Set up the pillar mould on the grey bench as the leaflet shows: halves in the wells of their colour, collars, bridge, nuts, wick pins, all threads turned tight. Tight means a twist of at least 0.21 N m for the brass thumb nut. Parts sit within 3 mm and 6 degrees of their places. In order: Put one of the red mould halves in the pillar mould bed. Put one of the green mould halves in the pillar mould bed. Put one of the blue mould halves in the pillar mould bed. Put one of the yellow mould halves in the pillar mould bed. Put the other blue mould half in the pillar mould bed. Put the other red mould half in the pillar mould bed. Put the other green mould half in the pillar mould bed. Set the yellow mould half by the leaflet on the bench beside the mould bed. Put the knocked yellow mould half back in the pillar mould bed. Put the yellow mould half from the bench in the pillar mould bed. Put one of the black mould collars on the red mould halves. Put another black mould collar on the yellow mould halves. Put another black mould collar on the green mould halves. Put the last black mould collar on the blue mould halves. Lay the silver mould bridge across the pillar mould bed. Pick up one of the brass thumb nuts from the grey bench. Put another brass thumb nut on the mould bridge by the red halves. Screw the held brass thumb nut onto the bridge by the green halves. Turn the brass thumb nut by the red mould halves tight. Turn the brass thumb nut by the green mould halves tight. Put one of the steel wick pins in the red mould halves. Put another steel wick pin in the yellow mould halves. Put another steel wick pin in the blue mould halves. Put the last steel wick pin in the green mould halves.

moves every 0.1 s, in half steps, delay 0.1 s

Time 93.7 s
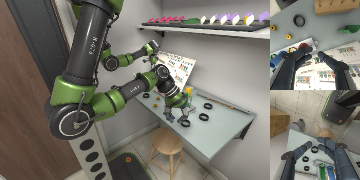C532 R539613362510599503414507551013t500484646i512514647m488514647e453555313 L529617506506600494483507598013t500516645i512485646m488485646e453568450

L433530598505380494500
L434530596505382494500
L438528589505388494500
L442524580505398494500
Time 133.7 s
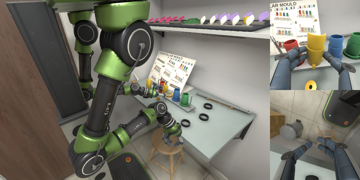C532 R539658362510599503414507551013t500484646i512514647m488514647e453599313 L546637464583519552551511415039t500528645i512471647m488472646e407611435

L535510520480486490500
L537512524
L537510524
L525508517
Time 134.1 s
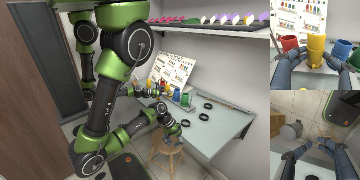C532 R539658362510599503414507551013t500484646i512514647m488514647e453599313 L551639467581520555556501417039t500528645i512471647m488472646e412612436

L515502510
hold
hold
hold
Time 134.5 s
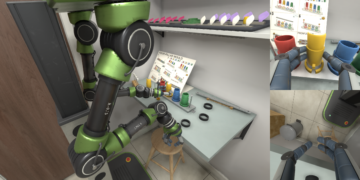C532 R539658362510599503414507551013t500484646i512514647m488514647e453599313 L554640469581520555556501417039t500528645i512471647m488472646e416613436

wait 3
L498500499
L498504499500498500500
L499510497
L499512497
L499512497
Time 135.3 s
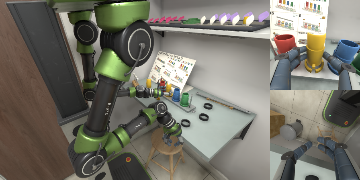C532 R539658362510599503414507551013t500484646i512514647m488514647e453599313 L554640469580520556557501418039t500528645i512471647m488472646e416613436

L498512499
L498512499
L497512501
L497512501
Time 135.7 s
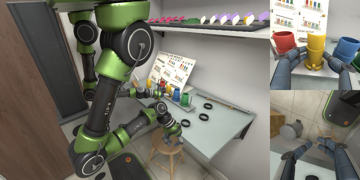C532 R539658362510599503414507551013t500484646i512514647m488514647e453599313 L554643469580520556557501418039t500528645i512471647m488472646e416613437

L497512501t500487497i500514496
L498512499
L498508499
hold
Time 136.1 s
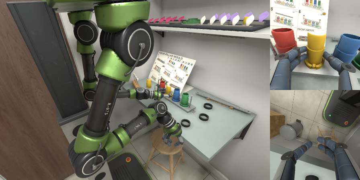C532 R539658362510599503414507551013t500484646i512514647m488514647e453599313 L554644469580520556557501418039t500528645i512471646m488473646e416613437

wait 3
Lt500493499i500507499m500506499
Lt500499500i500501500m500500501
Lt500501500i500498500m500498500
Lt500503500i500497500m500497500
Lt500504500i500496500m500496500
hold
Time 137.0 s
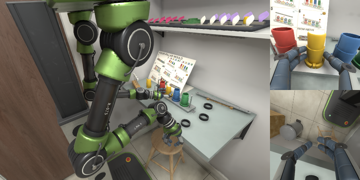C532 R539658361510599503414507551013t500484646i512514647m488514647e453599313 L554645469580520556557501418043t500530645i512469647m488471647e416613437

Lt500503500m500497500
Lm500498500
Lt500502500m500498500
hold
L489496492
L470488480
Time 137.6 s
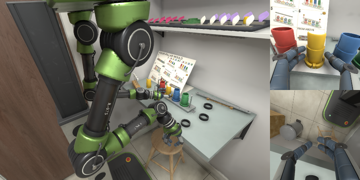C532 R539658362510599503414507551013t500484646i512514647m488514647e453599313 L554645469580520556557501418051t500535645i512467647m488467647e416613437

L451482465t500492500i500508500m500509500
L439476457t500488500i500512500m500512500
L433472456515506501500t500488500i500512500m500512500
L430466461541518503500t500488500i500512500m500512500
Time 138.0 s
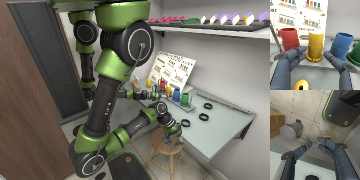C532 R539658362510599503414507551013t500484646i512514647m488514647e453599313 L546642463580520556557502418036t500527645i512474647m488474647e407611437

L433462469569530507500t500498500i500502500m500502500
L438462477593540508500t500494498i500505498m500506498
L444462482604544509500t500496500i500504500m500504500
L450466488604544509500t500494499i500505499m500505499
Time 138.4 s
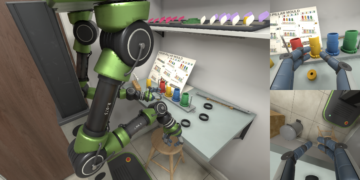C532 R539658362510599503414507551013t500484646i512514647m488514647e453599313 L536636459588504547543535417021t500520645i512481646m488482646e396607433

L458472489591538507500t500500501i500501501m500501501
L468480492574530505500t500498500i500502500m500502500
L478486495550520504500t500493497i500506498m500506498
L488492498529512501500t500499500i500502500m500502500
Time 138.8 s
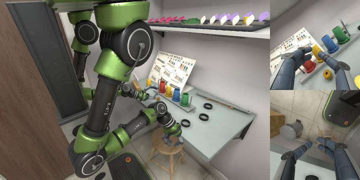C532 R539657361510599503414507551013t500484646i512514647m488514647e453599313 L530631456596489526525573437015t500516645i512484646m488485646e392604425

Lt500494498i500505498m500505498
Lt500504502i500498501m500497501
Li500498501
Lt500504502
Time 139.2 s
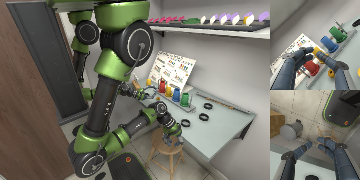C532 R539657361510599503414507551013t500484646i512514647m488514647e453599313 L529630456597487521523578442009t500513644i512487645m488488645e392604424

hold
hold
hold
L503500499
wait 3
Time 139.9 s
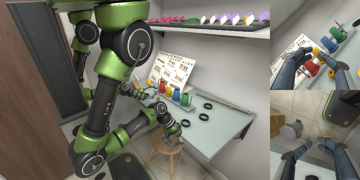C532 R539657361510599503414507551013t500484646i512514647m488514647e453599313 L529631456597487521523578442014t500516646i512485646m488485646e393604424

hold
R500494500e500494500 L499494502e500494500
R500482500e500482500 L499482502e500482500
R500468500e500468500 L500468500e500468500
R500454500e500456500 L500454500e500456500
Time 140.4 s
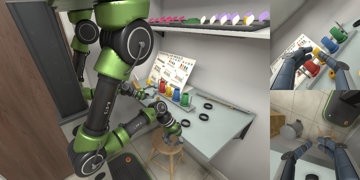C532 R539655361510599503414507551013t500484646i512514647m488514647e453597313 L529628456597487521523578442014t500516646i512485646m488485646e393602424

R500440500e500448500 L500440500e497448501
R500434500e500444500 L500434500e498444499
R500434500e500444500 L500434500e498442499
R500438500e500444500 L500438500e498442499
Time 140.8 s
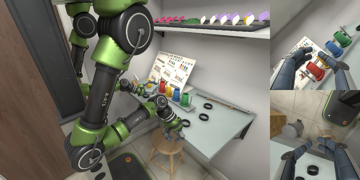C532 R539645361510599503414507550013t500484646i512514647m488514647e453589313 L529618456597487521523578442014t500516646i512485646m488485646e392594424

R500444500e500444500 L500444500e500444500
R500444500e500444500 L500444500e500444500
R500444500e500444500 L500444500e500444500
R500442500e500444500 L500442500e500444500
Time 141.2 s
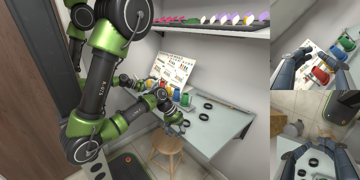C532 R539636361510599503414507551013t500484646i512514647m488514647e453580313 L529609456597487521523578442014t500516646i512485646m488485646e392585424

R500446500e500444500 L500446500e500444500
R500446500e500444500 L500446500e500444500
R500444500e500444500 L500444500e500444500
R500446500e500444500 L500444500e500444500
